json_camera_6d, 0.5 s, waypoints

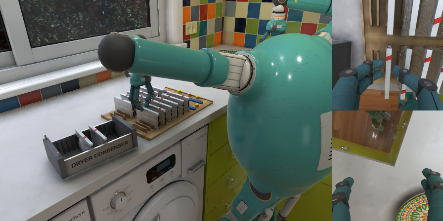R 527 -299 1289, 2 89 45, -90 -18 40, 126, tips 0 -75 146, 12 74 147, -12 74 147. L -90 -21 1018, 3 90 44, 68 -34 65, 17, tips 0 18 146, 12 -17 147, -12 -17 147. Base. Camera 525, -3 -89 -45
{"right": {"position": [0.527, -0.299, 1.289], "rotation": [-0.433, 0.414, -0.801, -0.901, -0.176, 0.396], "gripper": 0.126, "thumb": [0.000, -0.075, 0.146], "index": [0.012, 0.074, 0.147], "middle": [-0.012, 0.074, 0.147]}, "left": {"position": [-0.090, -0.021, 1.018], "rotation": [-0.734, -0.282, 0.618, 0.678, -0.345, 0.649], "gripper": 0.017, "thumb": [0.000, 0.018, 0.146], "index": [0.012, -0.017, 0.147], "middle": [-0.012, -0.017, 0.147]}, "base": [0.000, 0.000, 0.000]}

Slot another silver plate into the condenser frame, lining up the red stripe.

{"right": {"position": [0.527, -0.299, 1.289], "rotation": [-0.431, 0.414, -0.802, -0.902, -0.176, 0.395], "gripper": 0.126, "thumb": [0.000, -0.075, 0.146], "index": [0.012, 0.074, 0.147], "middle": [-0.012, 0.074, 0.147]}, "left": {"position": [-0.089, -0.013, 1.023], "rotation": [-0.733, -0.284, 0.618, 0.679, -0.345, 0.648], "gripper": 0.000, "thumb": [0.000, 0.009, 0.144], "index": [0.012, -0.009, 0.146], "middle": [-0.012, -0.008, 0.146]}, "base": [0.000, 0.000, 0.000]}
